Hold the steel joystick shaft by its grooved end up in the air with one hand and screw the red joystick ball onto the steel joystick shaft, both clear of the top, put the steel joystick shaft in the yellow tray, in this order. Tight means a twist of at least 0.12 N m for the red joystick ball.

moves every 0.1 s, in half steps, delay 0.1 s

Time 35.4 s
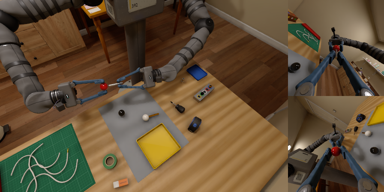C559 R456622335594508534509589455032e364571375 L469623339406491466474454585007e581610425

R500502500628512549500 L500498500372488455500
R500502500626512549500 L500498500372488455500
R500502500626510549500 L500498500370488452500
R500504500626510549500 L500498500370488452500
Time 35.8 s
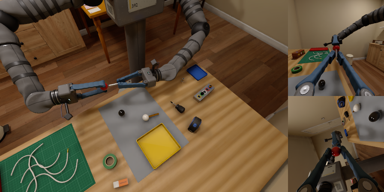C559 R456622335594507534482594530032e364571375 L469623339406491466465534588007e578617429

R500504500628510549500 L500498500370488454500
R498502500628510549500 L500498500372488455500
R500502500628510549500 L500500500372488455500
R500502500626510549500 L500500498372486455500
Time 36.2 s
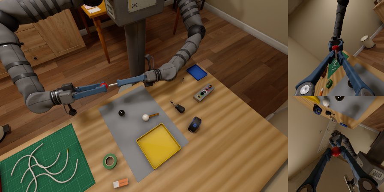C559 R456622335594508534466539586032e364571375 L469623340406492466480592533007e575623432

R500500500626512547500 L500500498370488454500
R500500500628512547500 L500500500370488454500
R500500502628512547500 L500500500370488452500
R500500500628512547500 L500502500372486455500
